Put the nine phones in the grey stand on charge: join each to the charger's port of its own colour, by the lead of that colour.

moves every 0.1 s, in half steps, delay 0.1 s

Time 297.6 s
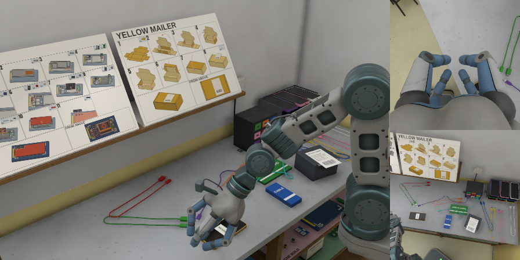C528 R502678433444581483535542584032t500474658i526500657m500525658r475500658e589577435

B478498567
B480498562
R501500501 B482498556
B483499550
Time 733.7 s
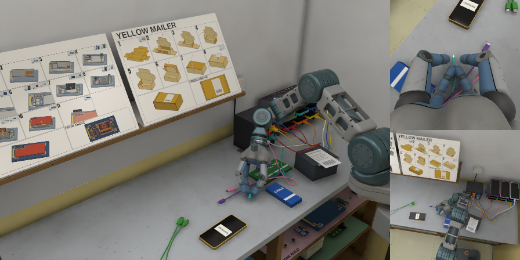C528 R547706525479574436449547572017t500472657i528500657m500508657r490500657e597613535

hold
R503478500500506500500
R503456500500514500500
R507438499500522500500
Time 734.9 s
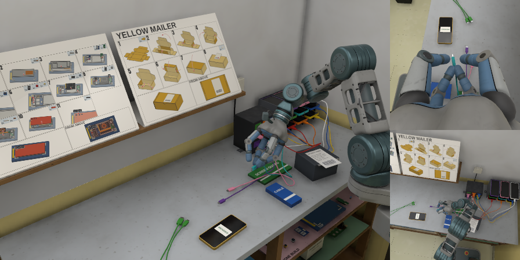C528 R552676527448572453490549587016t500472657i528500657m500507657r491500657e613588518

R514440504497534503500
R514438507497536503500
R514434507497534503500
R515428508498534504500
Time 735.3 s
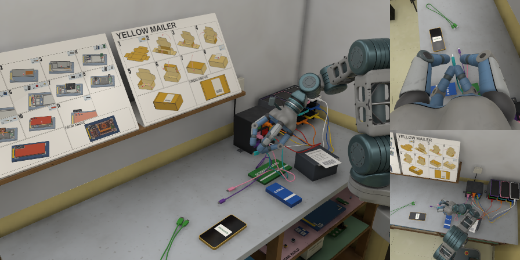C528 R554663528436570468512551585016t500472657i528500657m500507657r491500657e620580505

R516424512498534504500
R515420514498534504500
R513418515498536504500
R515418516498536504500
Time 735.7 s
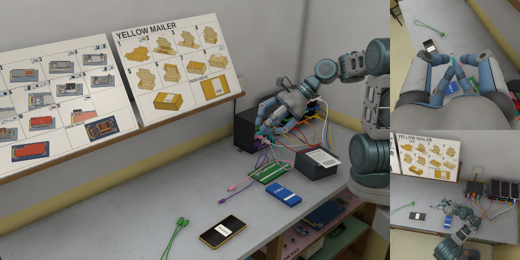C528 R557646531428568485532552579016t500472657i528500657m500507657r491500657e624576490

R516418515500534503500
R515420516501534504500
R512426513500532506500
R509440510498526504500
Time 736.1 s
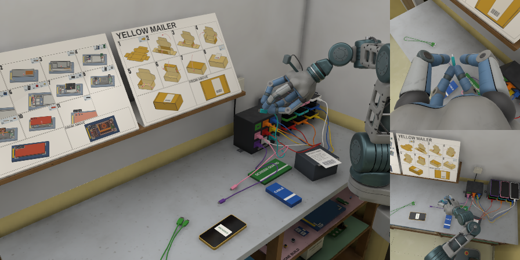C528 R560629535425566504550553568016t500472657i528500657m500507657r491500657e625575475

R506458510500518503500
R504474507501510501500
R503486503500506500500
R501494501
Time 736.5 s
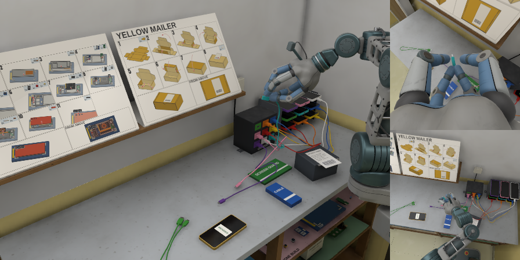C528 R562620537425565513557554562016t500472657i528500657m500507657r491500657e624576469

hold
R500500500501500501500
hold
hold
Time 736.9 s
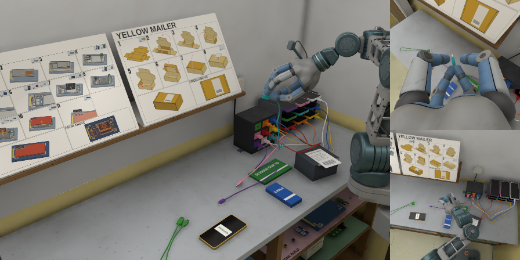C528 R562620537425564514557554561016t500472657i528500657m500507657r491500657e624576469

hold
hold
R493514493499492499500
R484528485499484499500
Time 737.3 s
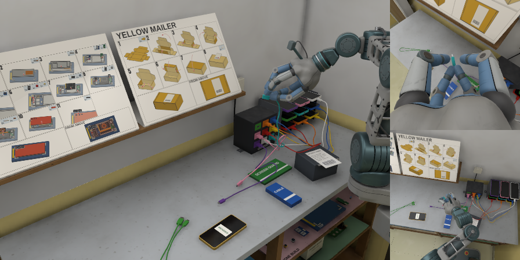C528 R562620537425564514557554562016t500472657i528500657m500507657r491500657e624576468

R476542482500478497500
R472550477500472497500
R471558473500468497500
R468558473500468497500
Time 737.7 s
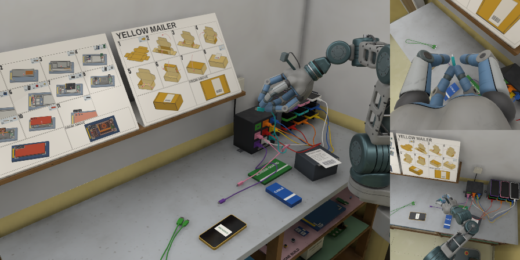C528 R556630532425566499546554571016t500472657i528500657m500507657r491500657e625575474

R468558473500468497500
R468560473500468497500
R468560473500468497500
R468562473500470497500
